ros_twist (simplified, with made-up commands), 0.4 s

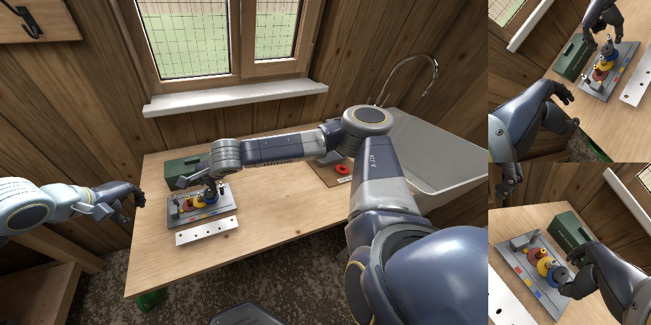R 491 -24 88, 0 0 -100, 94 34 0, 51, tips 15 14 125, 23 80 126, 6 80 125, -10 40 66, -21 39 59. L 449 193 115, 0 0 -100, -88 47 0, 36, tips 15 -22 124, 24 -72 125, 6 -72 125, -10 -40 66, -22 -39 59. Base. Head -18 43. Camera 112 -25 546, 69 -23 -69, -31 -95 0

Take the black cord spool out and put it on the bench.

right_twist: {linear: {x: -0.003, y: -0.004, z: -0.066}, angular: {x: 0.02, y: 0.00, z: 0.00}}
right_gripper: {position: 0.045}
right_thumb: {thumb_x: 0.000, thumb_y: 0.014, thumb_z: 0.000}
right_index: {index_x: 0.000, index_y: -0.013, index_z: 0.000}
right_middle: {middle_x: 0.000, middle_y: -0.009, middle_z: 0.000}
right_ring: {ring_x: 0.000, ring_y: 0.000, ring_z: 0.000}
right_little: {little_x: 0.000, little_y: 0.000, little_z: 0.000}
left_twist: {linear: {x: 0.000, y: 0.000, z: 0.000}, angular: {x: 0.00, y: 0.00, z: 0.00}}
left_gripper: {position: 0.036}
left_thumb: {thumb_x: 0.000, thumb_y: 0.000, thumb_z: 0.000}
left_index: {index_x: 0.000, index_y: 0.000, index_z: 0.000}
left_middle: {middle_x: 0.000, middle_y: 0.000, middle_z: 0.000}
left_ring: {ring_x: 0.000, ring_y: 0.000, ring_z: 0.000}
left_little: {little_x: 0.000, little_y: 0.000, little_z: 0.000}
cmd_vel: {linear: {x: 0.000, y: 0.000}, angular: {z: 0.000}}
head: {pan: 0.00, tilt: 0.00}
